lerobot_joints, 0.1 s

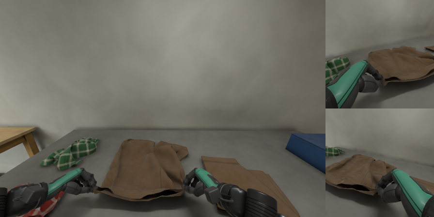R joints 35 64 -44 138 26 -48 81, 462 -86 85, 20 53 -82, 97 0 23, 0, tips 12 51 120, 22 55 126, 4 59 126, -12 49 121, -28 51 109. L joints 28 103 -43 129 49 -6 75, 464 259 82, 19 -53 -83, -97 0 -22, 0, tips 13 -46 124, 22 -49 125, 8 -53 127, -12 -47 122, -28 -49 109. Torso joints 198. Base. Head 0 8. Camera 179 0 489, 95 0 -32, 0 -100 0
{"right_j1.pos": 35.4, "right_j2.pos": 64.5, "right_j3.pos": -43.8, "right_j4.pos": 137.7, "right_j5.pos": 26.2, "right_j6.pos": -48.1, "right_j7.pos": 81.1, "right_grip.pos": 0, "right_thumb_x.pos": 12.2, "right_thumb_y.pos": 50.7, "right_thumb_z.pos": 119.5, "right_index_x.pos": 22.0, "right_index_y.pos": 55.5, "right_index_z.pos": 125.8, "right_middle_x.pos": 3.7, "right_middle_y.pos": 58.6, "right_middle_z.pos": 126.3, "right_ring_x.pos": -12.2, "right_ring_y.pos": 49.1, "right_ring_z.pos": 121.3, "right_little_x.pos": -27.7, "right_little_y.pos": 51.4, "right_little_z.pos": 108.8, "left_j1.pos": 27.8, "left_j2.pos": 103.4, "left_j3.pos": -42.6, "left_j4.pos": 129.1, "left_j5.pos": 48.8, "left_j6.pos": -5.8, "left_j7.pos": 74.8, "left_grip.pos": 0, "left_thumb_x.pos": 12.9, "left_thumb_y.pos": -46.2, "left_thumb_z.pos": 123.6, "left_index_x.pos": 22.4, "left_index_y.pos": -49.4, "left_index_z.pos": 125.4, "left_middle_x.pos": 8.4, "left_middle_y.pos": -52.8, "left_middle_z.pos": 126.8, "left_ring_x.pos": -12.3, "left_ring_y.pos": -47.0, "left_ring_z.pos": 121.9, "left_little_x.pos": -28.0, "left_little_y.pos": -48.8, "left_little_z.pos": 109.1, "t1.pos": 198.2, "forward.pos": 0.0, "left.pos": 0.0, "turn_left.pos": 0.0, "pan.pos": 0.1, "tilt.pos": 7.9}

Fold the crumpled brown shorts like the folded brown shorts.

{"right_j1.pos": 31.5, "right_j2.pos": 67.4, "right_j3.pos": -45.0, "right_j4.pos": 140.9, "right_j5.pos": 28.3, "right_j6.pos": -49.6, "right_j7.pos": 83.6, "right_grip.pos": 0, "right_thumb_x.pos": 19.5, "right_thumb_y.pos": 74.0, "right_thumb_z.pos": 105.2, "right_index_x.pos": 19.3, "right_index_y.pos": 34.2, "right_index_z.pos": 115.5, "right_middle_x.pos": 4.7, "right_middle_y.pos": 44.6, "right_middle_z.pos": 119.3, "right_ring_x.pos": -12.1, "right_ring_y.pos": 48.8, "right_ring_z.pos": 121.1, "right_little_x.pos": -27.6, "right_little_y.pos": 51.4, "right_little_z.pos": 108.8, "left_j1.pos": 22.9, "left_j2.pos": 108.2, "left_j3.pos": -43.9, "left_j4.pos": 132.1, "left_j5.pos": 51.8, "left_j6.pos": -4.5, "left_j7.pos": 75.0, "left_grip.pos": 0, "left_thumb_x.pos": 20.4, "left_thumb_y.pos": -81.5, "left_thumb_z.pos": 102.8, "left_index_x.pos": 18.0, "left_index_y.pos": -26.2, "left_index_z.pos": 113.3, "left_middle_x.pos": 5.2, "left_middle_y.pos": -39.2, "left_middle_z.pos": 119.3, "left_ring_x.pos": -12.3, "left_ring_y.pos": -47.0, "left_ring_z.pos": 121.9, "left_little_x.pos": -27.9, "left_little_y.pos": -48.8, "left_little_z.pos": 109.1, "t1.pos": 198.9, "forward.pos": 0.0, "left.pos": 0.0, "turn_left.pos": 0.0, "pan.pos": 0.1, "tilt.pos": 8.0}
